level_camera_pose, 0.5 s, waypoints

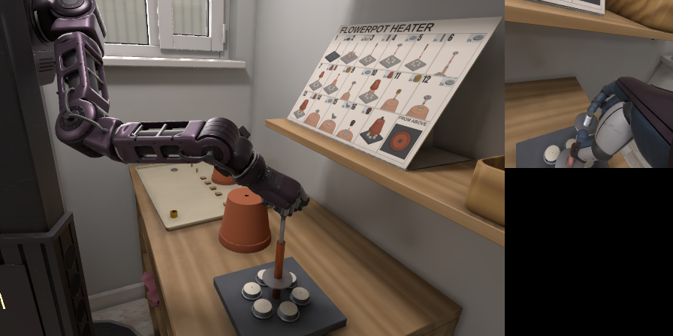R 79 295 540, 20 89 41, 94 -5 -34, 16, tips 14 18 91, 15 55 92, 5 37 55, -8 36 49, -18 35 45. Base. Camera 1319, 2 37 93, 100 -5 0
R520574385520589541594495466016t500500500i500500500m500500500r500500500l500500500 B500500500

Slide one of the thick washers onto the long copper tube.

R520589385521589541594493465001t499503499i501494498r500500499
